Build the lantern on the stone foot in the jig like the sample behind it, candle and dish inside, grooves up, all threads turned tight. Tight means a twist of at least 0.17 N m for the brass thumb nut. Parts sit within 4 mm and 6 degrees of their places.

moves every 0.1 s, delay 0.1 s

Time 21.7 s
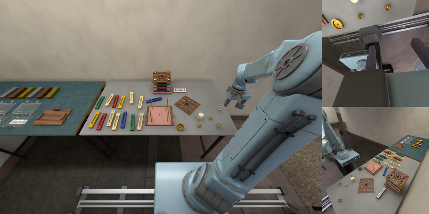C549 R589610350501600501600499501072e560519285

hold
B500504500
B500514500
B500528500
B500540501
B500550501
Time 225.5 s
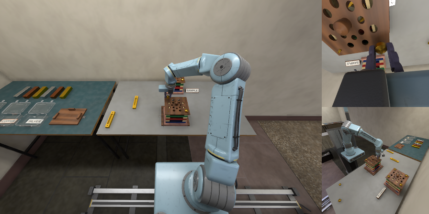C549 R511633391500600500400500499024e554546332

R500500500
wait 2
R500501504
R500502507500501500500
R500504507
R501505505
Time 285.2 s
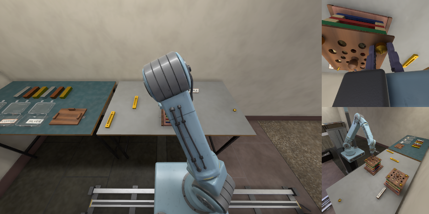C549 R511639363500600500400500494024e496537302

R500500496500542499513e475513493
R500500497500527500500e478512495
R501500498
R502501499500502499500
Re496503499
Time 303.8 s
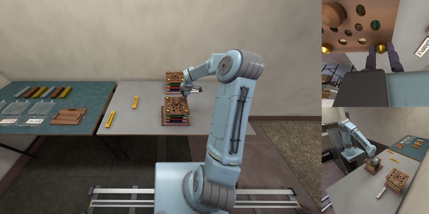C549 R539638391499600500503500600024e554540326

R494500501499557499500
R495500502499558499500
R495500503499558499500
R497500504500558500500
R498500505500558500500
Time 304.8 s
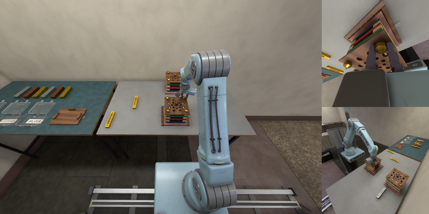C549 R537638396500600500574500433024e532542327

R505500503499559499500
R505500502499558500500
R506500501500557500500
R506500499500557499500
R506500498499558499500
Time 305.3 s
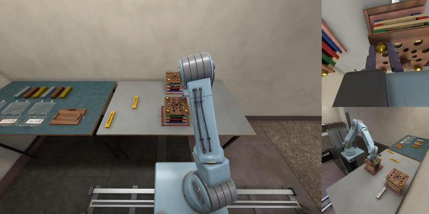C549 R540638397500600501485501401024e522545329

R505500497499558500500
R505500496499558500500
R504500495499558500500
R503500494500558499500
R501500493500558499500
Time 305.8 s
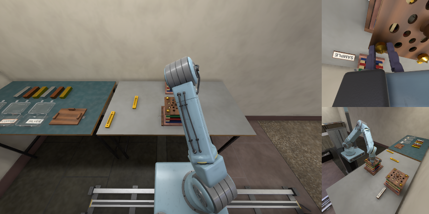C549 R542638395500600500402500479024e511550329

R500500493499558500500
R499500494499552500500
R499500495500542499513
R499500497500527499500
R500501498
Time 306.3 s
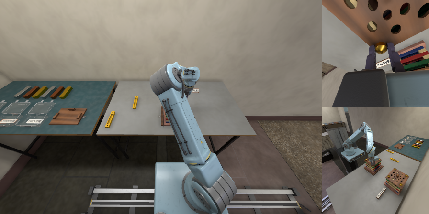C549 R542638392500600500414500552037e500557329

R501501498500502500500
hold
hold
hold
R503500502500485500500
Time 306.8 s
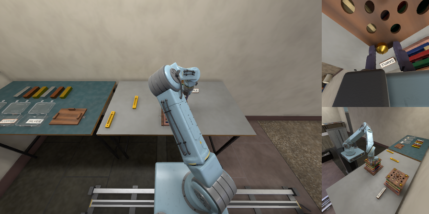C549 R542638392500600500415500552037e500557329

R504499504500469500500
R504499506500456501500
R501500507500447501500
R499500508500442500500
R497499508500442500500
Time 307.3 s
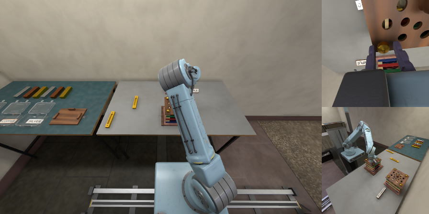C549 R543638396500600500408500461037e511550330

R495499507500442500500
R494500506500442501500
R493500504500442501500
R492500503500442500500
R491500501500441500500
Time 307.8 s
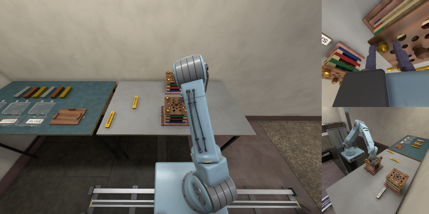C549 R540638398500600500481500402037e522546329

R491500500500442501500
R493500498500442501500
R493500496500443500500
R493500494500442500500
R495500493500442500500
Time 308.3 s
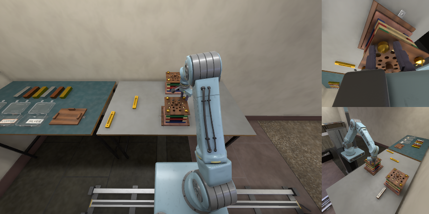C549 R536638397500600500578500438037e532543328

R497500491500442501500
R498500491500442501500
R501499492500443500500
R503500492500442500500
R504500493500442501500
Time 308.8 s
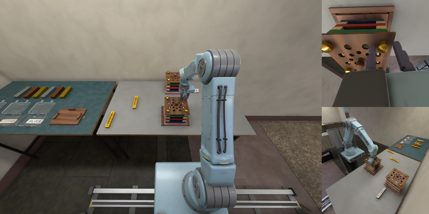C549 R536638392500600500586500551037e542540326

R506500493500442501500
R507500495501443501500
R507500497501445501500
R508500498500445500500
R508500500500445500500
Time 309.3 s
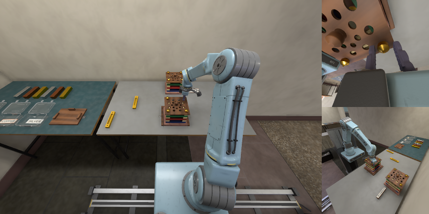C549 R539638390500600500508500600037e554540325

R508500502500445501500
R508500503500445501500
R507501504500446500500
R505500505500447500500
R503501506500451501500
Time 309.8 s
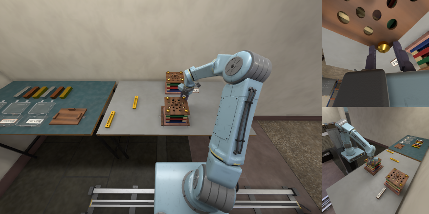C549 R543638392500600500414501551037e564543326

R501501506500459501500
R498501505500472500478
R497500503500486500500
R498500501
hold
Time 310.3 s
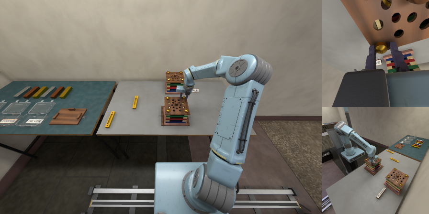C549 R542638393500600500402500518024e568546328

hold
hold
hold
R499501498500515500500
R499501497500531500500
R498501496500543500500
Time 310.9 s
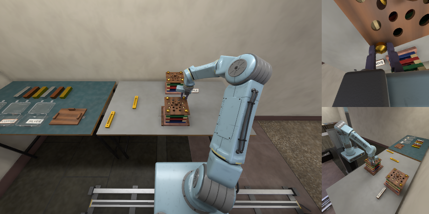C549 R542638393500600500412500547024e566545328

R497501496500550500500
R496501496500553499500
R495501497500555499500
R494501498499556499500
R494501499499555500500
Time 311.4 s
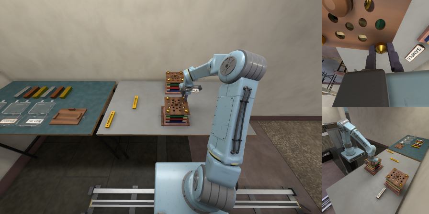C549 R540638391500600500483500598024e556541326

R494501500499556500500
R494501501499556499500
R495501503499557499500
R496501504500558499500
R497501504500558500500
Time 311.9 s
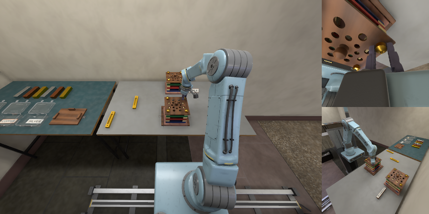C549 R537638392500600500584500555024e545540326

R498501505500559500500
R499501505499559500500
R500501505499559499500
R501501505499558499500
R503501505499559500500
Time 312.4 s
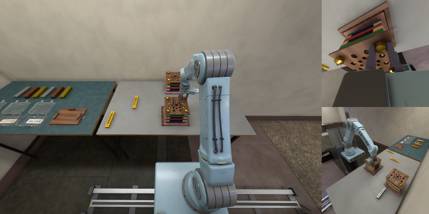C549 R537638395500600500587500450024e534541327

R504501504499559500500
R505501503499558499500
R505501502499558499500
R506501501500559499500
R506501499500559499500
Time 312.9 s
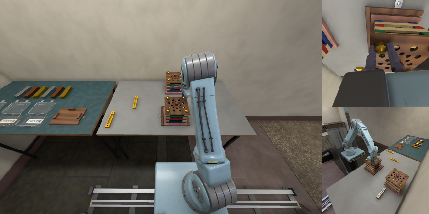C549 R539638397500600500506500400024e524545329

R506501498499559500500
R505501497499558500500
R504501496500558500500
R503501495500558499500
R502501494499558499500
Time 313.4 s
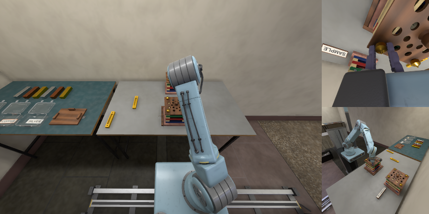C549 R542638396500600500414500450024e513549329

R501501494499558500500
R500501494500559500500
R499501494500553499500
R498501495500544499500
R499500497500529499513
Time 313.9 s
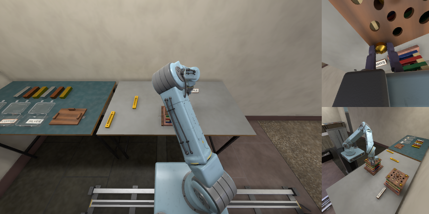C549 R542638392500600500414500551024e501556329

R500500498500513500500
R501500498
hold
hold
hold
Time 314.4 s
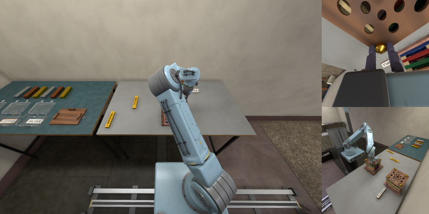C549 R542638392500600500417500556028e499557329

R501500500
hold
hold
hold
R502500501500485500500
R504499502500469500500
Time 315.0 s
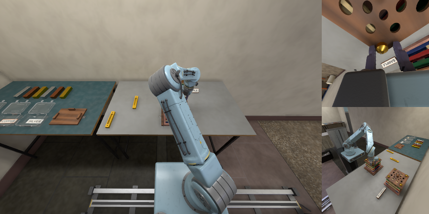C549 R543638392500600500412500548037e501556329

R503499505500456500500
R501500508500447500500
R499500509500443500500
R498499508500441501500
R496500507500442501500
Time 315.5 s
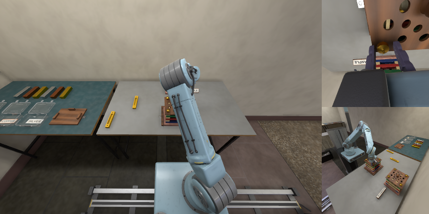C549 R543638396500600500411500454037e513549330

R494500507500442500500
R492500505500442500500
R492500503500442501500
R492500501500442501500
R492500499500442500500
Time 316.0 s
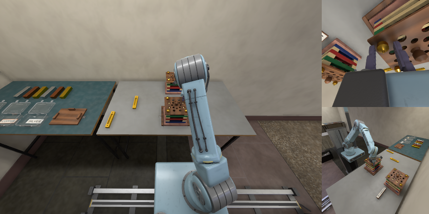C549 R539638398500600500489500401037e524546330

R491500497500441500500
R493499496500442501500
R494500495500442501500
R495500493500442500500
R496500492500442500500
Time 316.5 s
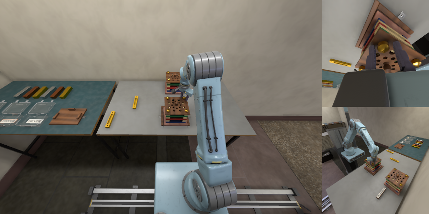C549 R535638396500600500589500454037e533542328

R498500492500442500500
R501500491500441501500
R502500491500442501500
R504500493501442501500
R505500494501442500500
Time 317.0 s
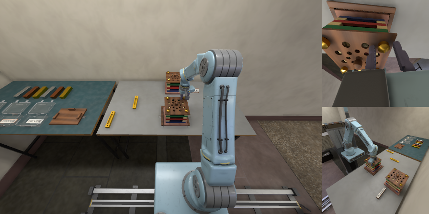C549 R535638392500600500587500549037e544540326

R507499495500443500500
R508500496500444500500
R508501498500444501500
R508500499500445501500
R508500501500446501500
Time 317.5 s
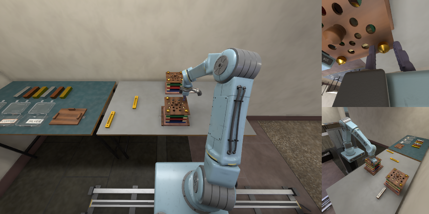C549 R539638390500600500499500600037e556540325

R507500503500447500500
R507500505500447500500
R505500506500446501500
R504501506500450501500
R501501506501458500500
